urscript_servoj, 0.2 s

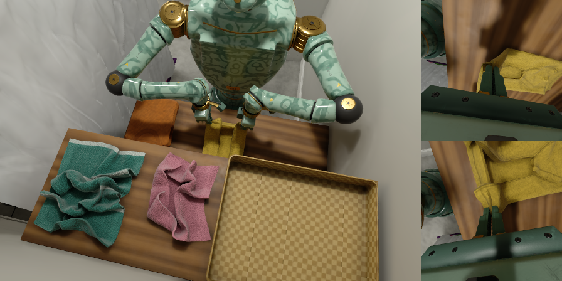R joints 82 37 -89 135 -141 98 -23, 335 -76 128, 7 21 -98, 100 0 7, 5. L joints 101 30 -107 133 100 -85 40, 337 72 127, 7 -11 -99, 100 0 7, 3. Torso joints 300. Base. Camera 843 47 1202, -36 -9 -93, -17 99 -3
servoj([1.4353, 0.6532, -1.5507, 2.3619, -2.4590, 1.7134, -0.4006]) # right
rq_move(243) # right
servoj([1.7697, 0.5224, -1.8676, 2.3150, 1.7484, -1.4889, 0.6902]) # left
rq_move(249) # left
set_torso([0.300])
set_base([0.000, 0.000, 0.0000])

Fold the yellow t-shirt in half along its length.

servoj([1.4418, 0.6539, -1.5487, 2.3606, -2.4605, 1.7137, -0.4034]) # right
rq_move(239) # right
servoj([1.7760, 0.5222, -1.8658, 2.3130, 1.7485, -1.4924, 0.6901]) # left
rq_move(255) # left
set_base([0.000, 0.000, -0.0004])
